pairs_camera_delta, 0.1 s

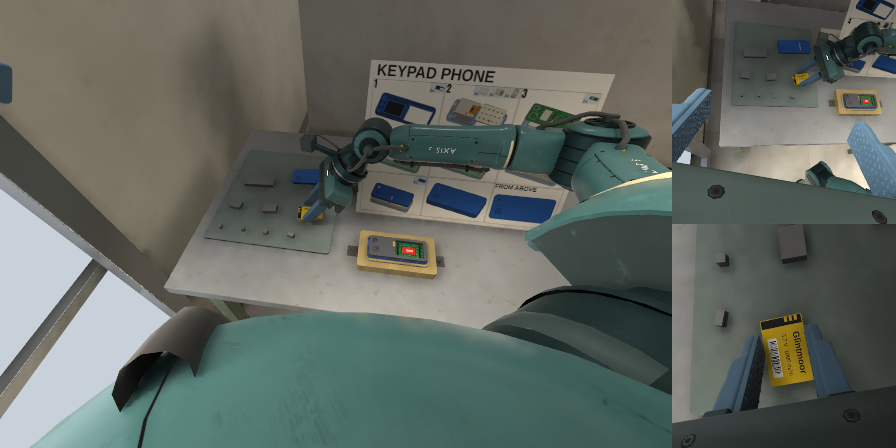R -57 -33 601, -57 51 64, -2 -79 61, 33. L -240 -90 156, 27 -12 95, 94 26 -24, 110. Base. Head -25 52. Camera 486, 0 -62 -79

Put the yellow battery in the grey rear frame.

R: position x=+0 y=-5 z=-6 grip=-3 | base forward=+0 left=+0 turn_left=+0.0
